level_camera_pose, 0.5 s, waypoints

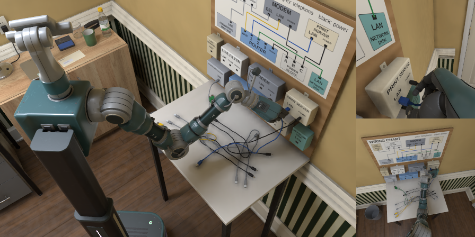R 334 976 844, 61 70 38, 59 -9 -80, 12, tips 15 28 125, 15 66 125, 6 44 72, -10 41 64, -22 40 58. Base. Camera 1248, -6 76 65, 100 8 0
R583744461561570538559491420012t500500500i500500500m500500500r500500500l500500500 B500500500

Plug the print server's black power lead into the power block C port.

R565746455567570525541493409005t500505500i500496500m500500502r500499501
